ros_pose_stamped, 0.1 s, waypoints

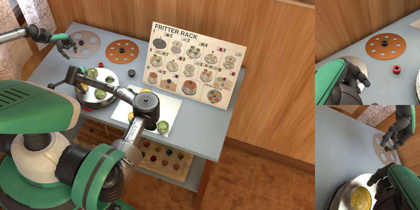R 452 194 86, 14 -12 -98, 64 77 -1, 42, tips 15 8 124, 15 86 126, 6 43 72, -10 40 62, -21 39 56. L 590 340 96, -8 -40 -91, -99 17 1, 20, tips 15 -22 124, 15 -71 125, 6 -44 74, -10 -40 66, -21 -39 60. Base. Camera -187 -507 1213, 51 25 -83, 43 -90 -1
right_pose: {position: {x: 0.4515, y: 0.1938, z: 0.0863}, orientation: {x: 0.340, y: 0.936, z: -0.034, w: 0.086}}
right_gripper: {position: 0.0419}
right_thumb: {thumb_x: 0.0147, thumb_y: 0.0075, thumb_z: 0.1244}
right_index: {index_x: 0.0146, index_y: 0.0858, index_z: 0.1257}
right_middle: {middle_x: 0.0065, middle_y: 0.0431, middle_z: 0.0719}
right_ring: {ring_x: -0.0097, ring_y: 0.0401, ring_z: 0.0619}
right_little: {little_x: -0.0215, little_y: 0.0387, little_z: 0.0560}
left_pose: {position: {x: 0.5900, y: 0.3396, z: 0.0960}, orientation: {x: 0.633, y: -0.746, z: 0.130, w: 0.161}}
left_gripper: {position: 0.0197}
left_thumb: {thumb_x: 0.0150, thumb_y: -0.0225, thumb_z: 0.1245}
left_index: {index_x: 0.0153, index_y: -0.0708, index_z: 0.1251}
left_middle: {middle_x: 0.0063, middle_y: -0.0435, middle_z: 0.0743}
left_ring: {ring_x: -0.0100, ring_y: -0.0403, ring_z: 0.0661}
left_little: {little_x: -0.0211, little_y: -0.0390, little_z: 0.0596}
base: {forward: 0.0000, left: 0.0000, turn_left: 0.000}

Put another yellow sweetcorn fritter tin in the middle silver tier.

right_pose: {position: {x: 0.4506, y: 0.1868, z: 0.1238}, orientation: {x: 0.342, y: 0.935, z: -0.034, w: 0.086}}
right_gripper: {position: 0.0423}
right_index: {index_x: 0.0146, index_y: 0.0860, index_z: 0.1257}
right_middle: {middle_x: 0.0065, middle_y: 0.0436, middle_z: 0.0731}
right_ring: {ring_x: -0.0097, ring_y: 0.0401, ring_z: 0.0632}
right_little: {little_x: -0.0212, little_y: 0.0384, little_z: 0.0573}
left_pose: {position: {x: 0.5897, y: 0.3397, z: 0.0968}, orientation: {x: 0.633, y: -0.746, z: 0.130, w: 0.160}}
left_gripper: {position: 0.0193}
left_thumb: {thumb_x: 0.0151, thumb_y: -0.0225, thumb_z: 0.1250}
left_index: {index_x: 0.0151, index_y: -0.0709, index_z: 0.1251}
left_middle: {middle_x: 0.0064, middle_y: -0.0436, middle_z: 0.0747}
left_ring: {ring_x: -0.0098, ring_y: -0.0403, ring_z: 0.0666}
left_little: {little_x: -0.0207, little_y: -0.0390, little_z: 0.0596}
base: {forward: 0.0002, left: 0.0001, turn_left: 0.000}
